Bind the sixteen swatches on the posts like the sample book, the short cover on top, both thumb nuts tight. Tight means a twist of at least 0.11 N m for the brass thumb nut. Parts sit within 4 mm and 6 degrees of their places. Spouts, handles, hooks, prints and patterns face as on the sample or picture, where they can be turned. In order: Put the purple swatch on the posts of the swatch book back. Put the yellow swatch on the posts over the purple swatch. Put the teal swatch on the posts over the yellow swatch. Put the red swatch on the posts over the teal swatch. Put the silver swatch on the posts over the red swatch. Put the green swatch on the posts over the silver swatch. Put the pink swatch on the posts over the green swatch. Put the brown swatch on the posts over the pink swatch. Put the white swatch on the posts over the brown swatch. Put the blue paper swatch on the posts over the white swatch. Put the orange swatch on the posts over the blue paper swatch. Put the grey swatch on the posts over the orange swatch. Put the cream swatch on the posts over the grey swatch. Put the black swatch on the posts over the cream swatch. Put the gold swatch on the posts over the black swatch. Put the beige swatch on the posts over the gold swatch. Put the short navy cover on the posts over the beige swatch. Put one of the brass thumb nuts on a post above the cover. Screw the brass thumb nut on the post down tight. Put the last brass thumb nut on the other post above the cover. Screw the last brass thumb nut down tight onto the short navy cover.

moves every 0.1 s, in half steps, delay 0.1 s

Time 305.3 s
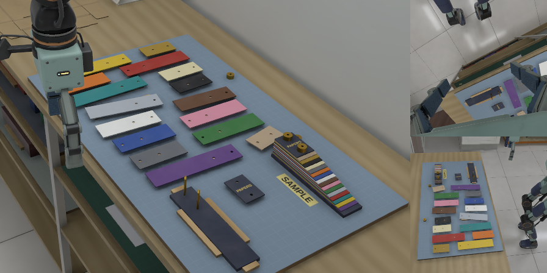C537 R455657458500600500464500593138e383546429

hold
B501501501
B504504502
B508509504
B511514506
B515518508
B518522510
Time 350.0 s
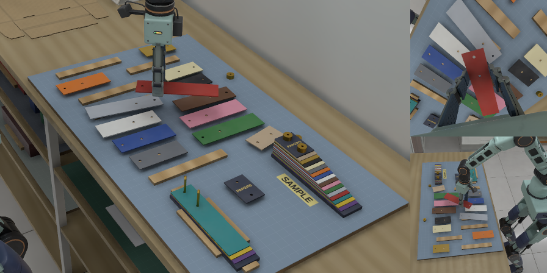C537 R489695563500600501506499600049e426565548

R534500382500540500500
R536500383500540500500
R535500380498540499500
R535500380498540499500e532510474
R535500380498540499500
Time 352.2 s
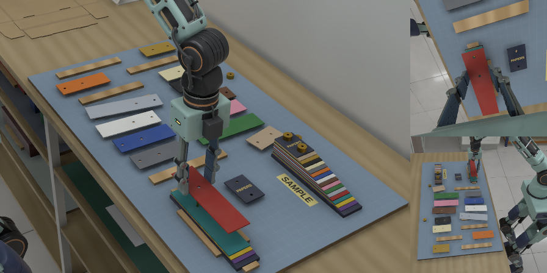C537 R511699485501600500583499556049e452575521

R500510500
R500512500
R500512500
R500510500
R500510500
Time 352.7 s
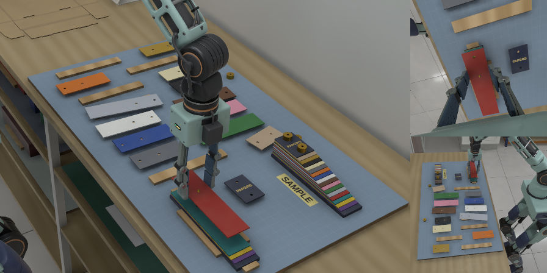C537 R511702485501600500583499556049e453576521

R499510502
R499510502
R500510500
R500510500
R500510500
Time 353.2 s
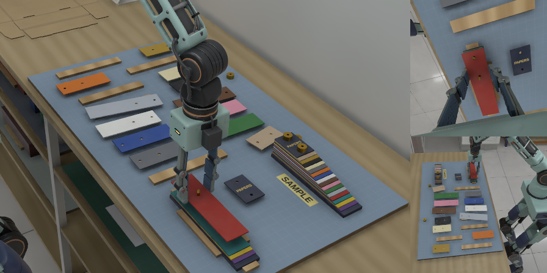C537 R511705485501600500583499556049e455577521

R500510500
R500510500
R500510500
R500512500
R500512500
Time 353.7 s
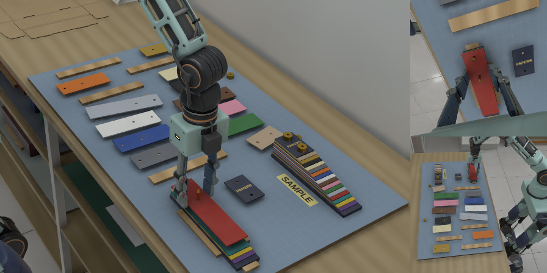C537 R511708485501600500583499556049e456579521

R500510500
R500508500
hold
R501502498
hold
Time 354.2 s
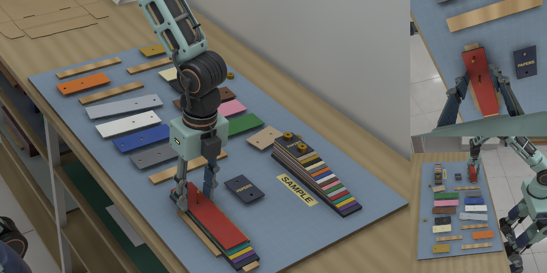C537 R511710485501600500583499556049e457580520

hold
R500500500500502500510
R500500500500502500506
R500500500500500500500
hold
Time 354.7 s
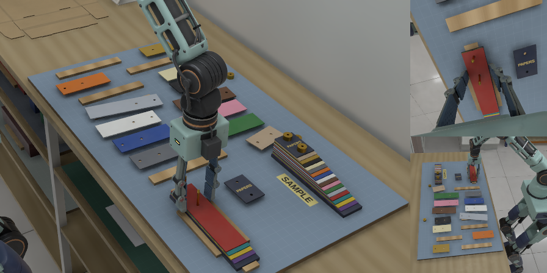C537 R511710485501600500583499555055e457580520

R500498500
R500492500
R497480501
R497458505500498500500
R493442512500494500500
R484446534500484500500
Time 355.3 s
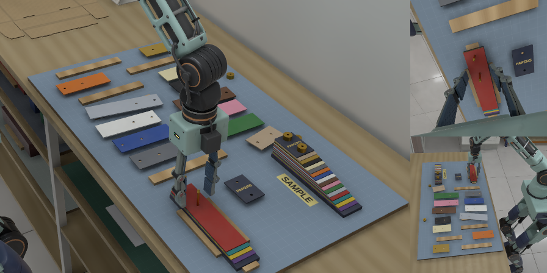C537 R511705485501600500583499556055e455577521

R473460558500474500500e457464529
R461480586499462502500
R451494603499452502500
R448500610499448502500
R446500614502448501500
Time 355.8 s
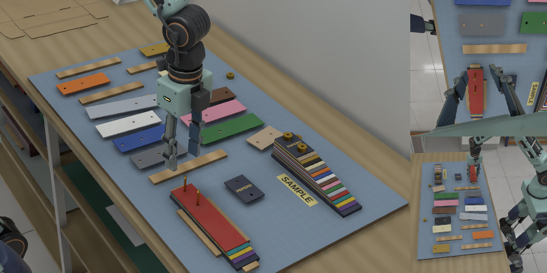C537 R502696504501600500563499578055e442567528

R446502614502448501500
R446500614501448503500
R447500615501448503500
R447502615500448500500
R446506614500448500500
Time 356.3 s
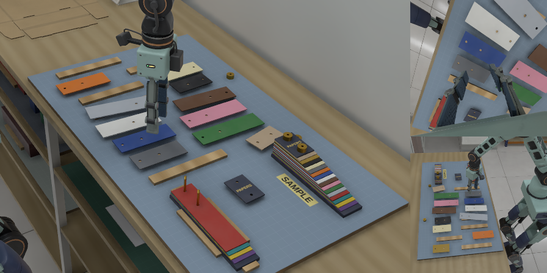C537 R488696536501600500517500599055e429560536

R446510614502448501500
R450520609502450501500
R453530600501454503500
R465532574502466501500
R476530549502478501500
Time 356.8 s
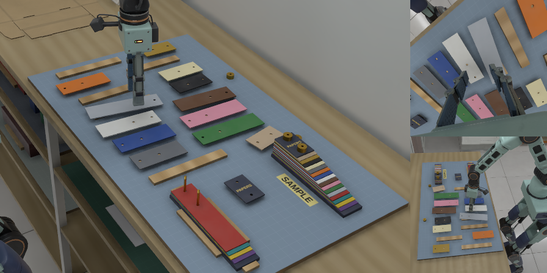C537 R473701566500600500470500595055e423562546

R488520523502488501500
R498508508
hold
R500500500
hold
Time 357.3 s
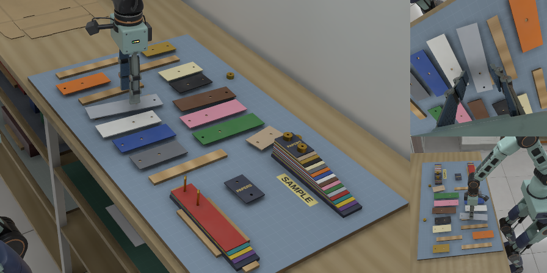C537 R470705573500600501459499591055e424564549

hold
R500504500
R500508500
R500516500
R500524500
R500526500
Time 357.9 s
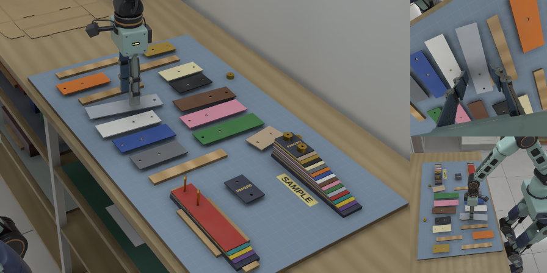C537 R470707573500600501459499591055e425565550

R500526500
R500518500
R500510500
hold
hold
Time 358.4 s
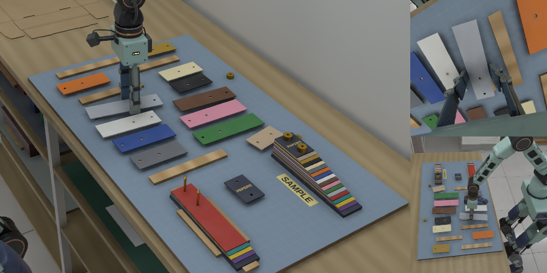C537 R470713573500600501459499591055e428568552

R500500500500500500491
hold
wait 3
R500500500500500500496
hold
hold
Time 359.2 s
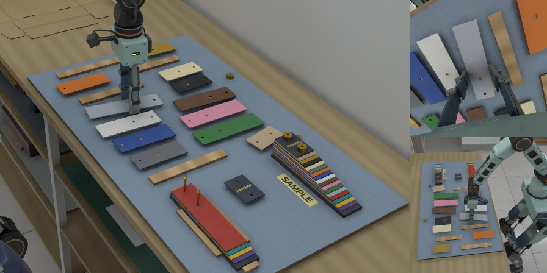C537 R470713573500600501459499591049e428568552

R500492500
R501482498
R502462496500498500500e475480491
R504442493500494500500
R511434474500486500500
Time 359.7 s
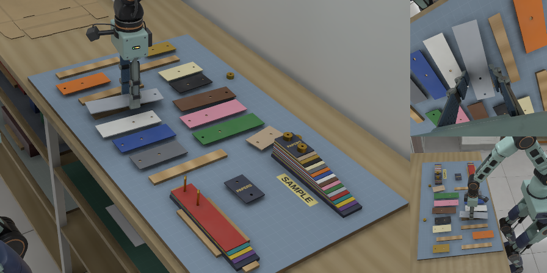C537 R470707572500600501458499591049e426566551

R524440451500476500500
R537460427499462502500
R545482408497450501500
R550496398500444500500
R550500395500444500500
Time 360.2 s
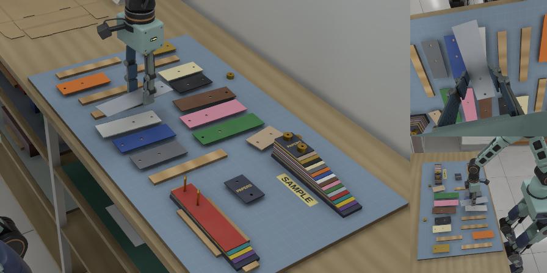C537 R479695554500600501430499572049e425558537

R551500393498442499500
R551500396498442499500
R551500396500444500500
R553500392500442500500
R551502393498442499500
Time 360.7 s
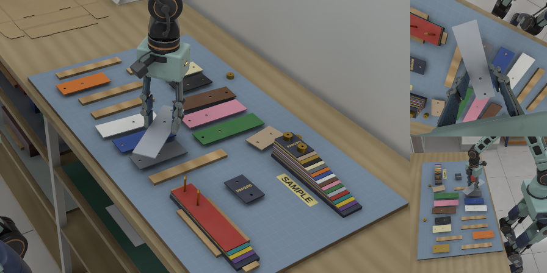C537 R493695524500600501403500525049e435559520

R551500396499444497500
R550500395501442498500
R550500395500442500500
R550502399498444499500e528526444
R546502407499448497500e525526450
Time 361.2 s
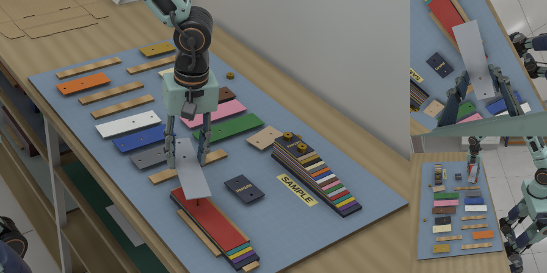C537 R508695495500600501405500470049e443565502

R535504426499460497500
R527508446498472499500
R515514472498484499500
R506516489
R501512498
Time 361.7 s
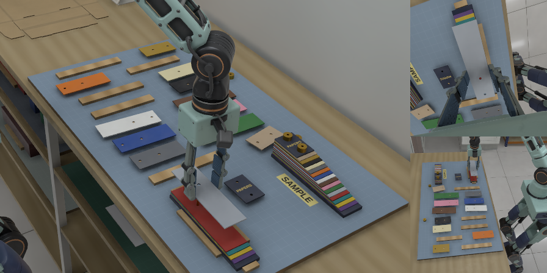C537 R515698480500600500417501444049e448571491

R500506500500500500500
hold
R500502500
hold
hold
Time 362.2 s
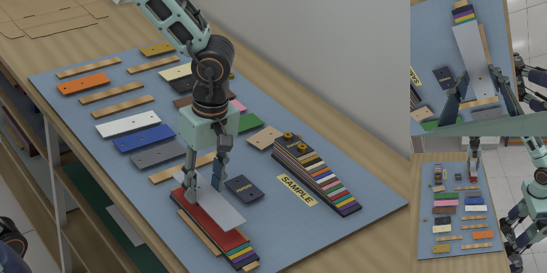C537 R515699479501600500417501444049e449572491

hold
R499502502
R499504502
R500508500
R500510500
R500510500
R500510500
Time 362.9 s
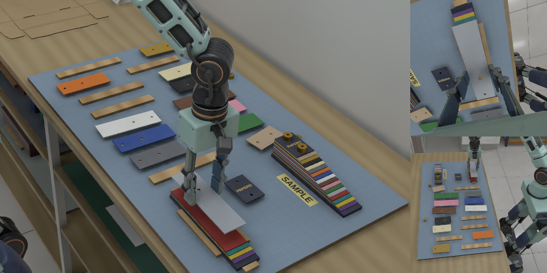C537 R515701480500600500417501444049e450573491

R500510500
R500510500
R500510500
R500510500
R500510500
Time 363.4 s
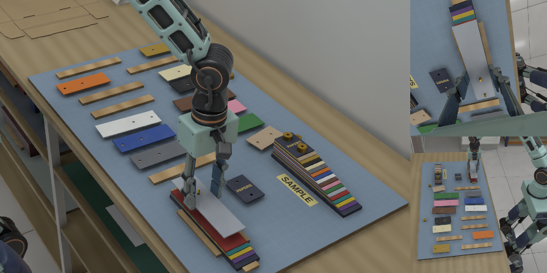C537 R515704480501600500417501444049e451574491

R500510500
R500510500
R500510500
R500510500
R500512500
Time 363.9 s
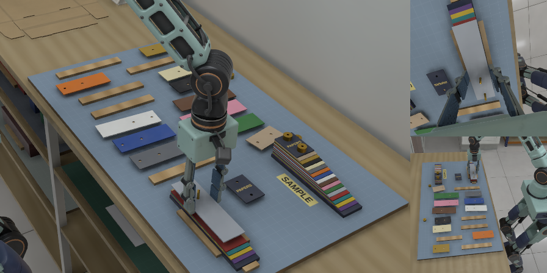C537 R515707480500600500417501444049e453576490

R500512500
R500510500
hold
hold
hold
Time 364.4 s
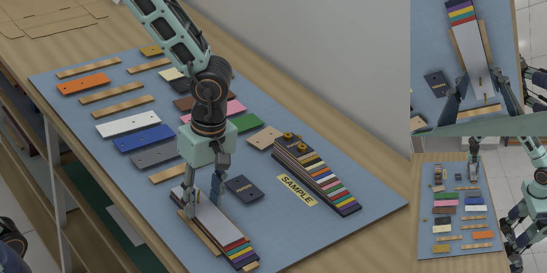C537 R515709480501600500417501444049e454577490

R500500500500500500510
R500500500500500500506
hold
hold
hold
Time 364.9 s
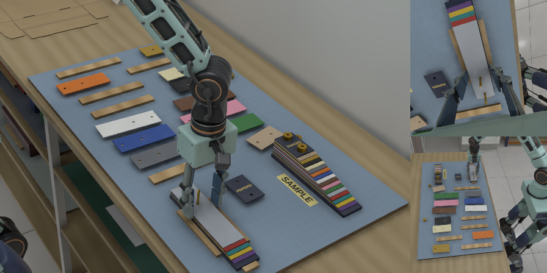C537 R515709480501600500417501444055e454577490

hold
R500496500
R500488500
R499470502
R500450504500502500500
R502444517500512500500
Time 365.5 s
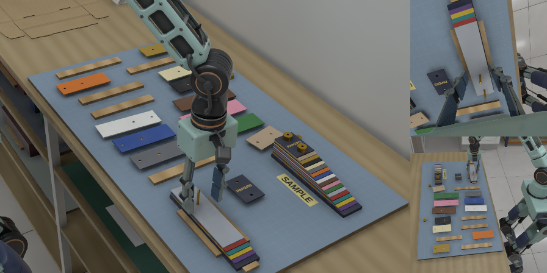C537 R515704480501600500417501445055e452575490

R505456537500526500500
R507474558500538500500
R508490574500550500500
R509498584499556502500
R510502587501558503500
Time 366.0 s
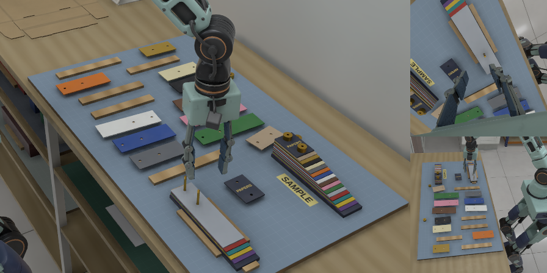C537 R516696494501600500403501476055e449570499

R510502587500560500500
R510500587500560500500
R509498589500560500500
R510500587500560500500
R510504587501560498500
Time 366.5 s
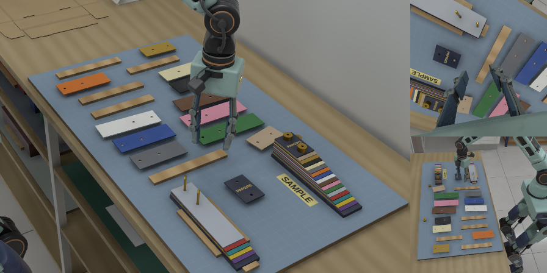C537 R519696519500600500405500532055e450571516

R510508587500560500500
R511516585500558500500
R508526582500556500500
R507532567501546498500e505532555
R506530548501532498500
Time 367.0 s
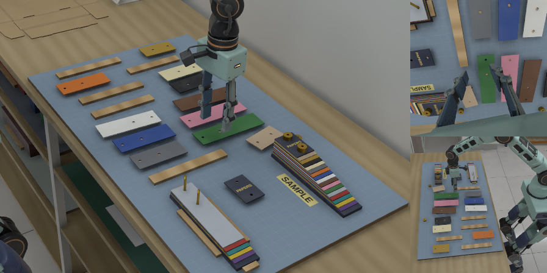C537 R522701542500600500436500577055e452578533

R504524527500518500500
R501514510500508500500
R501506503
hold
hold
hold
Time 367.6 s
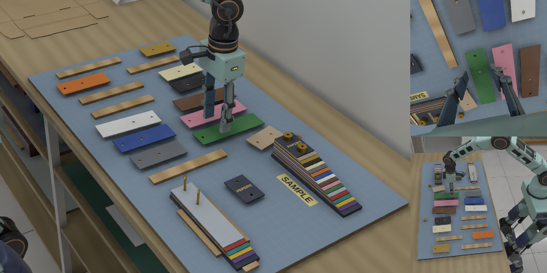C537 R523705547500600500446500584055e453583539

R500502500
R500506500
R498516499502500501500
R498524499
R501528498
R500526500
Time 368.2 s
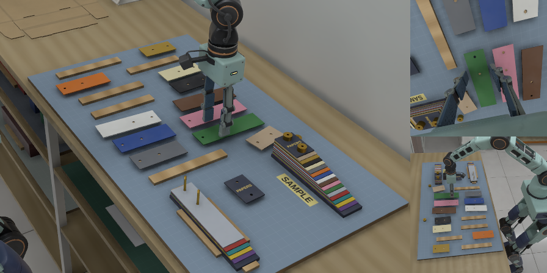C537 R522708547500600501446499584055e454584539

R500518500
R500510500
hold
hold
R500498500501500498491
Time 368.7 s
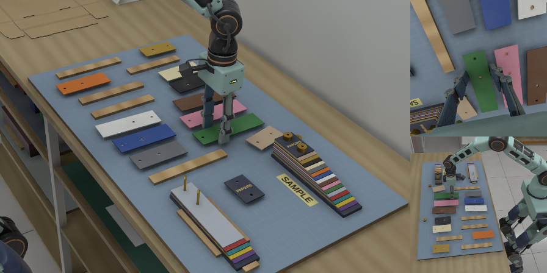C537 R523713547500600501446499584055e456586539

hold
R500500500
hold
hold
R499500502500500500496
hold
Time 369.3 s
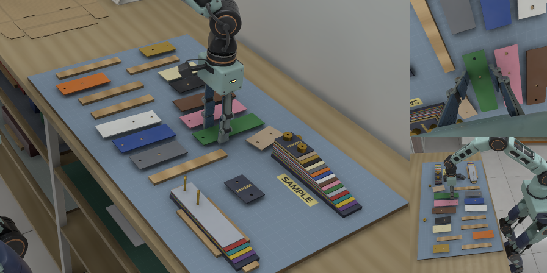C537 R523712547501600502446499584049e455586539

hold
hold
R501494498
R501482498
R499460497499502502500
R497442494499506502500
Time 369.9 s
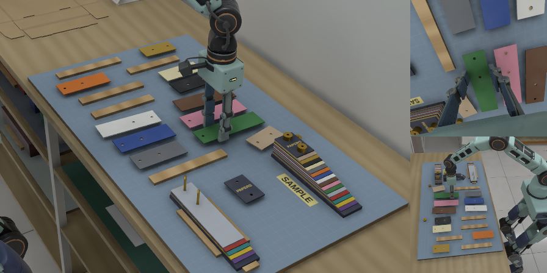C537 R523711547501600502446499584049e455585539

R497434480500516500500
R494442460500528500500
R490462442500540500500
R486484429499550502500
R487496423499556502500
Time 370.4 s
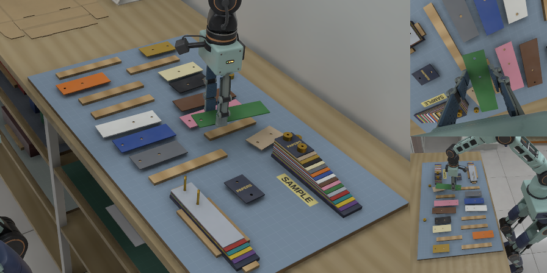C537 R521696539501600501465499594049e449576535

R486500420500558500500
R484500421500556500500
R484500421499556502500
R486500420497558501500
R488500421498556499500
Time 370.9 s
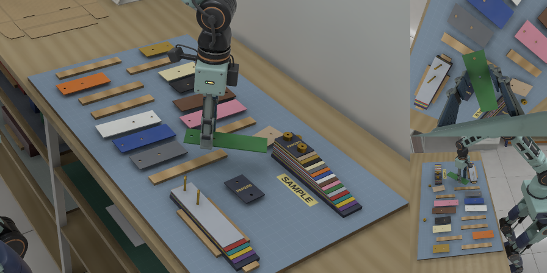C537 R517696517500600501518499598049e448573530

R485500422500556500500e504500488
R485498419500558500500
R486500424498556499500
R486500429498552499500
R488504441500540500500
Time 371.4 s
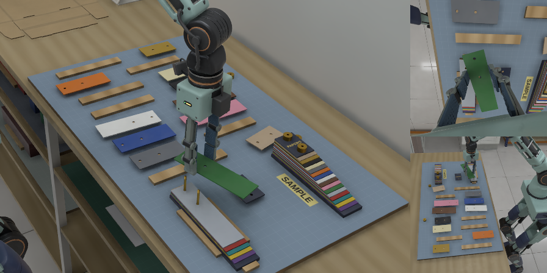C537 R513696495501600500567499574049e449572526

R493510458500528500500
R496516478499516502500
R499516493
R501512498498502499500
R498506499
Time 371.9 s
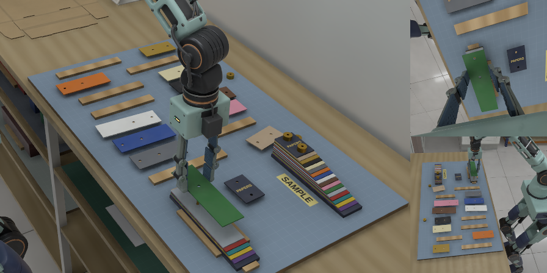C537 R511698486500600500583499556049e452575523

R497502501
hold
R502500501
hold
hold
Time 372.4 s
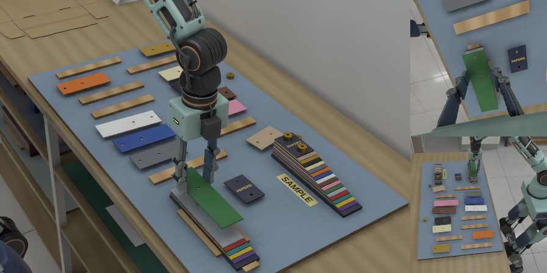C537 R511699486501600500583499556049e452575523

R500502500
R500506500
R500508500502498501500
R500508500
R500510500500500500500
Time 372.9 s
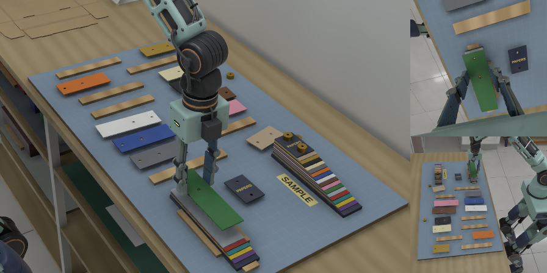C537 R511701485501600500583499556049e453576523

R502510501
R502510501
R500510500
R500510500
R500510500
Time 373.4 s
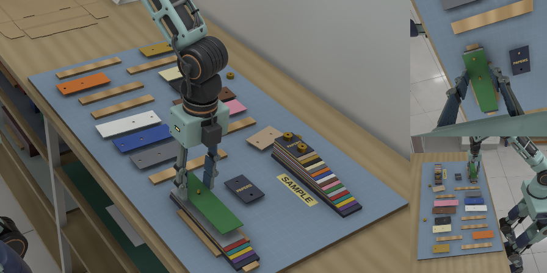C537 R511703486501600500583499556049e454577522

R500510500
R498510499
R498510499
R500510500
R502510501
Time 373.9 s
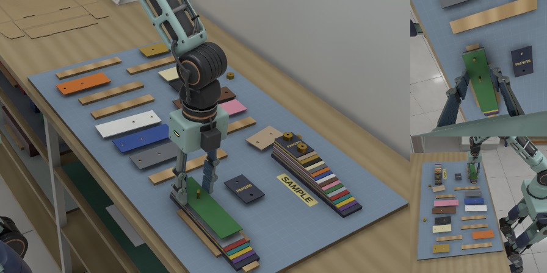C537 R511706486501600500583499556049e455578522

R500510500
R500510500
R500508500
R500504500
R500502500
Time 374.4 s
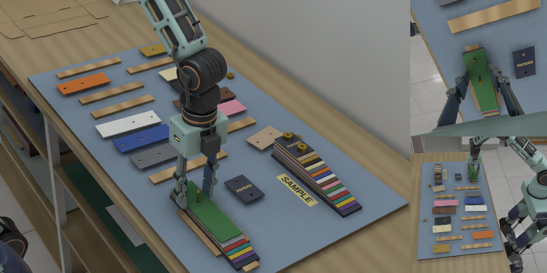C537 R511709486501600500583499556049e456580522

hold
hold
R500500500500500500510
R500500500500500500506
hold
hold
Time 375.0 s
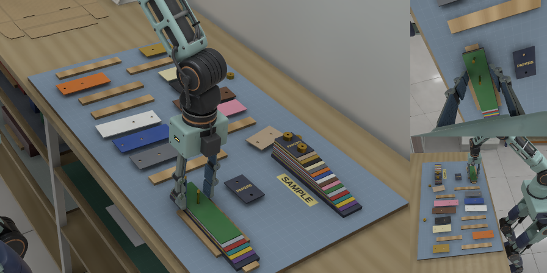C537 R511709486501600500583499556056e457580522

R500498500
R500492500
R500480500
R500462504500498500500
R501446512500494500500
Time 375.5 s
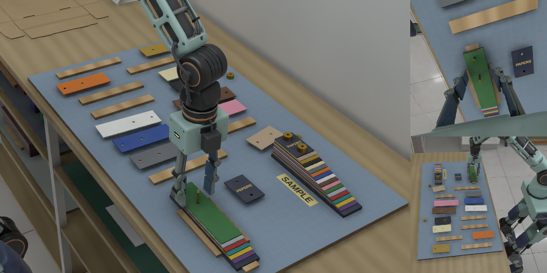C537 R511706486501600500583499556055e456579522

R500450530500482500500
R502464551500470500500
R505482575500458500500
R505496591499448502500
R504500602499442502500
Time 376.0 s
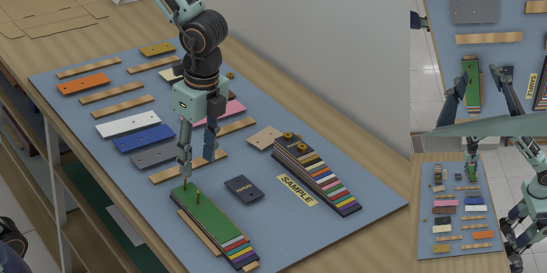C537 R512696499501600500564499576055e448572526

R504500602500442500500e486498534
R505500600500442500500e487500532
R504502602502442501500e489502528
R505502600502442501500
R504502602500442500500
